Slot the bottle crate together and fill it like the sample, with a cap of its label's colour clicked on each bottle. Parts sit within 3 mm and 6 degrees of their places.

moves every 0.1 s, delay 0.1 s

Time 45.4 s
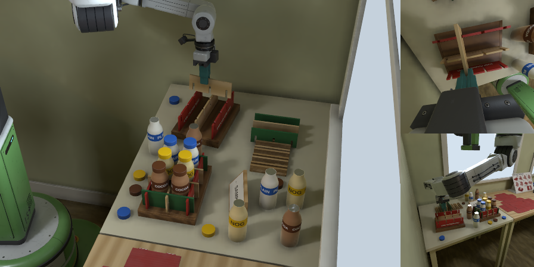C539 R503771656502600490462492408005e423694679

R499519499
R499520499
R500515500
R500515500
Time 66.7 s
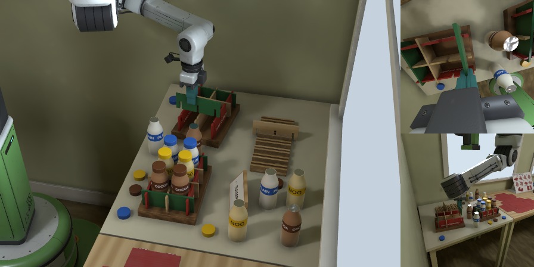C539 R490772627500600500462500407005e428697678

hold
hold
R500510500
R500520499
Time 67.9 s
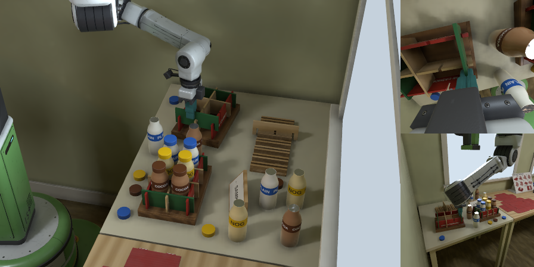C539 R490787627501600499462499407005e426705675

hold
R500498500
R499494500501500502500
R499494500
hold
R500502500
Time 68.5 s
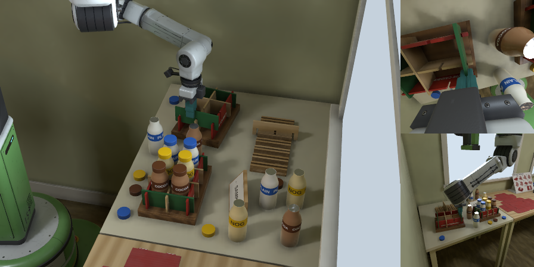C539 R490785627499600500463500407005e428704676

R500506500
R500506500
hold
hold
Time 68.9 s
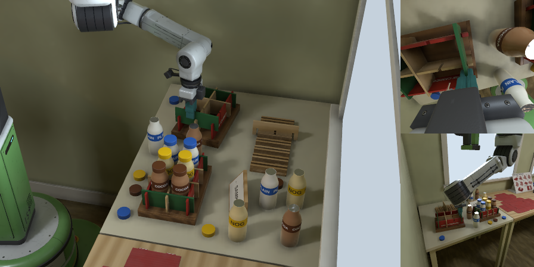C539 R490787627499600500462499407005e427705675

hold
R500510500
R501518500
R501519500
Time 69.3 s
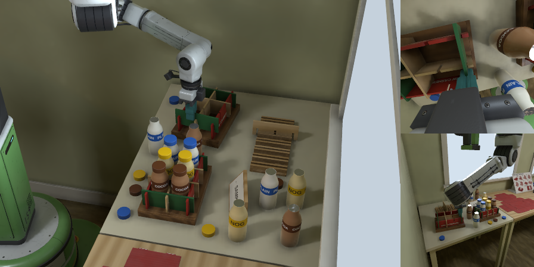C539 R490790627499600500462499407005e428707675

R500514500
R500508500
R500504500
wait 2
R500502500500500500513
R500500500
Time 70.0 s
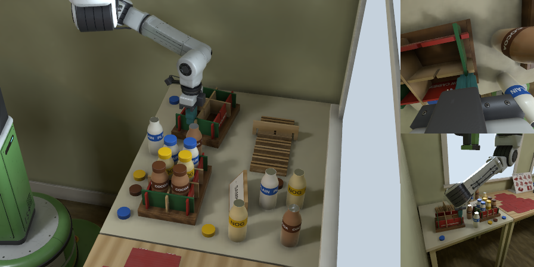C539 R490793627499600500462499407005e428708674

R500499500
hold
hold
hold
hold
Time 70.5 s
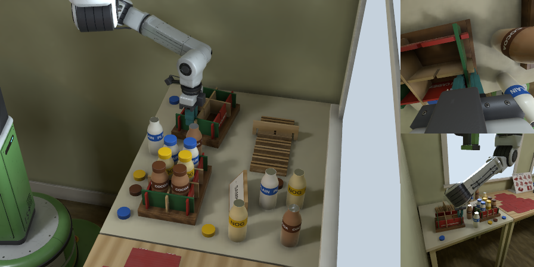C539 R490793627499600500462499407018e428708674

hold
R500492500
R500482500
R502469500
R505461500
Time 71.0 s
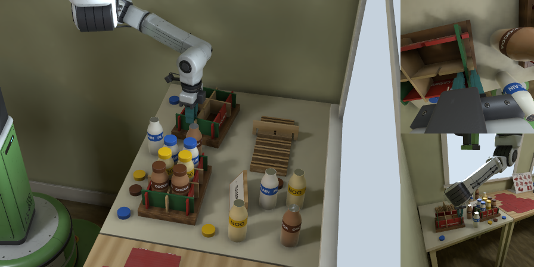C539 R490788627499600500463499407018e428705676

R515466499500499500500
R527478499500498500500
R540494499500497500500e538500497
R549506498500497500500
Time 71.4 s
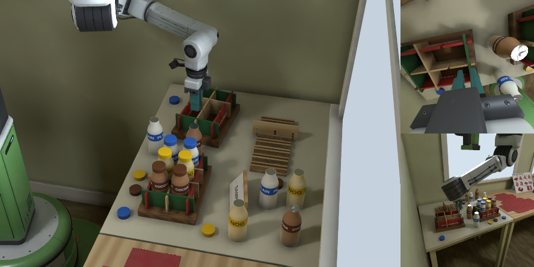C539 R499776627500600500464500407018e438701676

R553512498500497500500
R554512498500496500500
R554512498500496499500
R554513498500497499500
